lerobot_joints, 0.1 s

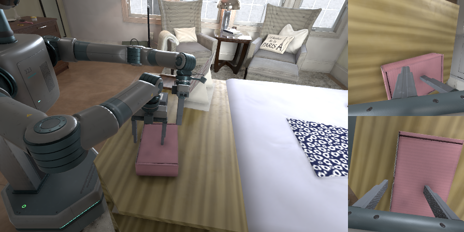R joints 94 36 -92 101 96 -90 -23, 587 -166 80, -5 1 -100, 100 -3 -5, 100. L joints 85 6 -73 58 96 -85 50, 713 -84 115, -7 -42 -90, 0 -91 42, 0. Torso joints 445. Base. Camera 657 -763 641, 4 81 -59, 100 -2 4
{"right_j1.pos": 93.7, "right_j2.pos": 36.2, "right_j3.pos": -92.5, "right_j4.pos": 101.4, "right_j5.pos": 96.2, "right_j6.pos": -89.8, "right_j7.pos": -23.3, "right_grip.pos": 78, "left_j1.pos": 85.2, "left_j2.pos": 5.8, "left_j3.pos": -73.5, "left_j4.pos": 57.9, "left_j5.pos": 96.1, "left_j6.pos": -84.6, "left_j7.pos": 50.4, "left_grip.pos": 0, "t1.pos": 445.1, "forward.pos": 0.0, "left.pos": 0.0, "turn_left.pos": 0.0}

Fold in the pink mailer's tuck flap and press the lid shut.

{"right_j1.pos": 95.3, "right_j2.pos": 36.0, "right_j3.pos": -91.3, "right_j4.pos": 100.5, "right_j5.pos": 98.7, "right_j6.pos": -92.1, "right_j7.pos": -23.9, "right_grip.pos": 79, "left_j1.pos": 85.3, "left_j2.pos": 5.9, "left_j3.pos": -73.5, "left_j4.pos": 58.1, "left_j5.pos": 96.1, "left_j6.pos": -84.6, "left_j7.pos": 50.6, "left_grip.pos": 0, "t1.pos": 444.9, "forward.pos": 0.0, "left.pos": 0.2, "turn_left.pos": 0.0}
